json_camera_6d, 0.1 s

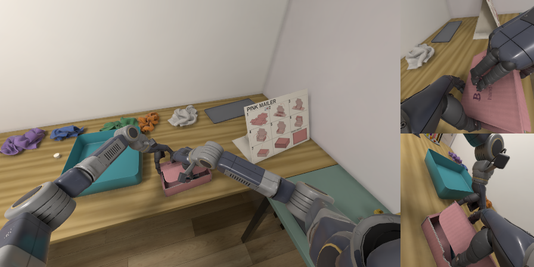R -78 150 702, -6 64 76, -77 -52 37, 93, tips 17 -7 124, 19 102 125, 6 101 125, -10 40 66, -21 39 60. L -158 147 763, 21 91 37, -55 42 -72, 79, tips 16 -1 125, 18 -100 124, 6 -88 125, -10 -40 61, -21 -40 55. Base. Head -10 43. Camera 698, 0 -73 -69
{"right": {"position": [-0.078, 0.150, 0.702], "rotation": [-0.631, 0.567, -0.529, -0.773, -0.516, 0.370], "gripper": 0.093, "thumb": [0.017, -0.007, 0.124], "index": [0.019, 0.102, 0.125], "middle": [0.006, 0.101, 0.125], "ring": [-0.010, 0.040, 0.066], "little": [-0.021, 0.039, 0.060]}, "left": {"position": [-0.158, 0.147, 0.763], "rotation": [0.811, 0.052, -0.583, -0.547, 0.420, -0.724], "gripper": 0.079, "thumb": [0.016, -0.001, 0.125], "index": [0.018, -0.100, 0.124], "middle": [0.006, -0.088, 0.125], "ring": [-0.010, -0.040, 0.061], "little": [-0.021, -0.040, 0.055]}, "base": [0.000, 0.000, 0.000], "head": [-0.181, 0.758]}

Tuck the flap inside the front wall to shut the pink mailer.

{"right": {"position": [-0.079, 0.160, 0.710], "rotation": [-0.593, 0.612, -0.524, -0.805, -0.457, 0.378], "gripper": 0.076, "thumb": [0.009, 0.008, 0.126], "index": [0.028, 0.099, 0.127], "middle": [0.006, 0.101, 0.125], "ring": [-0.010, 0.040, 0.065], "little": [-0.021, 0.039, 0.059]}, "left": {"position": [-0.152, 0.155, 0.763], "rotation": [0.791, 0.058, -0.609, -0.574, 0.415, -0.706], "gripper": 0.067, "thumb": [0.015, -0.004, 0.125], "index": [0.023, -0.092, 0.126], "middle": [0.007, -0.093, 0.125], "ring": [-0.010, -0.040, 0.059], "little": [-0.021, -0.040, 0.053]}, "base": [0.000, 0.000, 0.000], "head": [-0.182, 0.758]}
